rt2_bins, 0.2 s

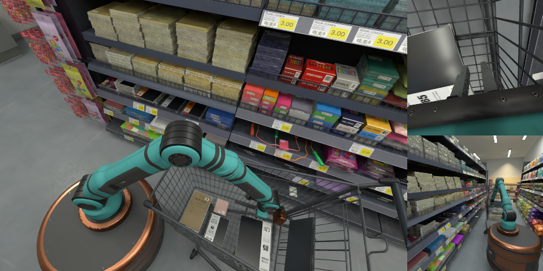R 456 -727 434, 5 2 -100, 97 23 5, 22. Base. Camera -10 -597 1497, 57 29 -76, 50 -87 4

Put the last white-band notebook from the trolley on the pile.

0 127 128 116 127 130 128 203 128 128 128
